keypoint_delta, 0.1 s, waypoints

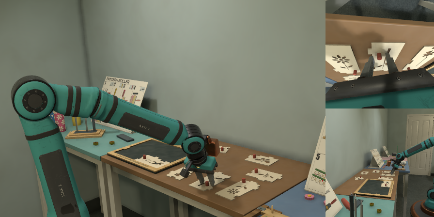R 119 664 1477, 24 89 38, -86 1 52, 32. Camera 1466, -2 24 97, 100 7 0

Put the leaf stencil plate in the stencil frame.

R501500500498500500498500500
